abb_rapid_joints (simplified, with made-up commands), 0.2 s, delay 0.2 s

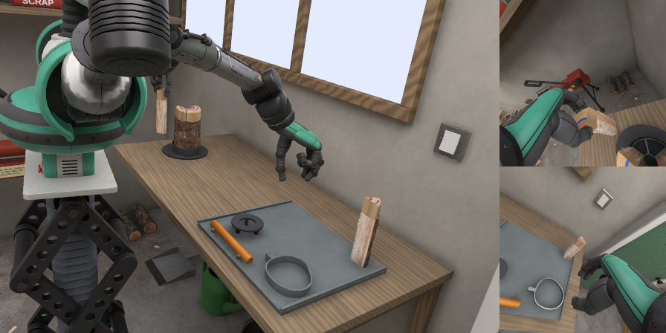R joints 6 119 -7 131 77 -46 60, 415 -324 297, 1 -2 -100, 99 -11 1, 42, tips 15 18 125, 24 75 126, 7 75 125, -10 40 66, -21 39 60. L joints 89 83 -90 77 55 -99 105, 376 671 241, 0 -1 -100, 39 -92 1, 28, tips 15 -24 124, 24 -67 125, 6 -67 125, -10 -43 56, -22 -41 51. Torso joints 377. Base. Camera -62 -1003 643, 44 82 -38, 90 -43 11
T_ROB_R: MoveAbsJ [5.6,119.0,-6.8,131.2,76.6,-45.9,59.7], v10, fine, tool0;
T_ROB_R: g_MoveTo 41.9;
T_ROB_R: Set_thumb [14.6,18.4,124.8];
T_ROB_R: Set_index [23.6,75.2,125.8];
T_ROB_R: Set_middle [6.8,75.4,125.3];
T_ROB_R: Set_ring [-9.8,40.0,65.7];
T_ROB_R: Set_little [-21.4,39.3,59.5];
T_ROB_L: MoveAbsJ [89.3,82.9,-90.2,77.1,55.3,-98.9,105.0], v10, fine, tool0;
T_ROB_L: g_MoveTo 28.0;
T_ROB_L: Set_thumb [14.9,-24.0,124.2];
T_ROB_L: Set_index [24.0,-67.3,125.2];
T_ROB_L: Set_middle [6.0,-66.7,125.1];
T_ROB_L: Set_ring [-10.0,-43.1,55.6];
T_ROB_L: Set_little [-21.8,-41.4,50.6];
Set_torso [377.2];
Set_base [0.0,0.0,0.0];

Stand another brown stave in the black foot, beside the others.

T_ROB_R: MoveAbsJ [5.9,119.0,-7.1,131.4,76.7,-46.0,59.7], v10, fine, tool0;
T_ROB_R: g_MoveTo 41.8;
T_ROB_R: Set_thumb [14.7,18.5,124.8];
T_ROB_R: Set_index [23.6,75.3,125.8];
T_ROB_R: Set_middle [6.8,75.2,125.2];
T_ROB_R: Set_ring [-9.8,40.0,65.3];
T_ROB_R: Set_little [-20.9,39.3,59.0];
T_ROB_L: MoveAbsJ [88.7,73.3,-89.1,62.7,54.0,-96.0,101.1], v300, fine, tool0;
T_ROB_L: g_MoveTo 13.4;
T_ROB_L: Set_thumb [17.0,-43.1,119.1];
T_ROB_L: Set_index [22.8,-58.6,122.8];
T_ROB_L: Set_middle [6.4,-59.0,121.8];
T_ROB_L: Set_ring [-10.1,-43.4,55.3];
T_ROB_L: Set_little [-21.0,-40.6,51.2];
Set_base [-0.1,0.0,0.0];
